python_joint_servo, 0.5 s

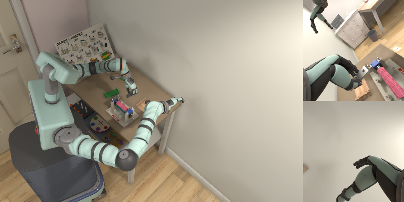R joints 107 81 -83 105 -140 51 -130, 648 -239 313, 47 7 -88, 87 13 48, 81, tips 13 -10 103, 18 89 104, 3 90 105. L joints 70 31 -27 104 105 -116 42, 507 30 195, -1 4 -100, -47 88 4, 16, tips 12 -22 105, 20 -51 105, 5 -51 106. Torso joints 195. Base. Camera 81 -863 1363, 34 52 -78, 89 -45 9
right.servo_j([1.865, 1.410, -1.457, 1.831, -2.437, 0.882, -2.276])
right.gripper.move(0.081)
right.move_thumb(0.013, -0.010, 0.103)
right.move_index(0.018, 0.089, 0.104)
right.move_middle(0.003, 0.090, 0.105)
left.servo_j([1.221, 0.538, -0.474, 1.808, 1.824, -2.023, 0.739])
left.gripper.move(0.016)
left.move_thumb(0.012, -0.022, 0.105)
left.move_index(0.020, -0.051, 0.105)
left.move_middle(0.005, -0.051, 0.106)
torso.move(0.195)
base.move(0.000, 0.000, 0.000)

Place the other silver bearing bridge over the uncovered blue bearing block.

right.servo_j([1.865, 1.409, -1.457, 1.830, -2.438, 0.882, -2.275])
left.servo_j([1.131, 0.374, -0.535, 1.839, 1.673, -1.944, 0.641])
left.gripper.move(0.001)
left.move_thumb(0.012, -0.033, 0.102)
left.move_index(0.019, -0.046, 0.105)
left.move_middle(0.005, -0.045, 0.104)
